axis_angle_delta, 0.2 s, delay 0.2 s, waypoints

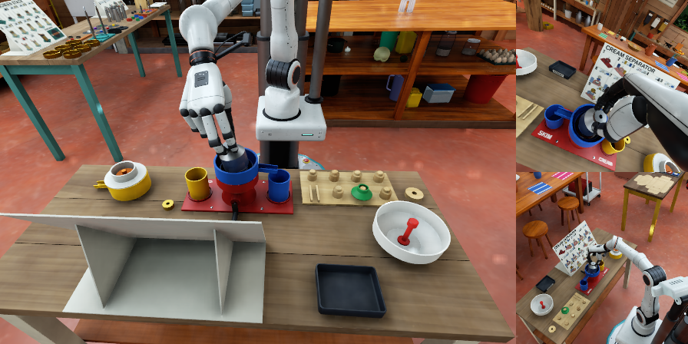R 590 -150 933, 7 22 -97, 100 -2 6, 29, tips 21 39 177, 34 87 179, 8 92 178, -15 61 80, -31 59 72. Camera 1170 -39 1328, -76 -5 -65, -5 100 -2

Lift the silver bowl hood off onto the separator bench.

position: 0.0 0.0 1.2; rotation: -0.10 0.98 -0.16 0.2; gripper: 1.4; thumb: 0.2 1.3 -0.3; index: -0.1 -0.7 -0.2; middle: 0.0 -0.5 -0.2; ring: 0.0 0.0 0.0; little: 0.1 -0.1 0.0
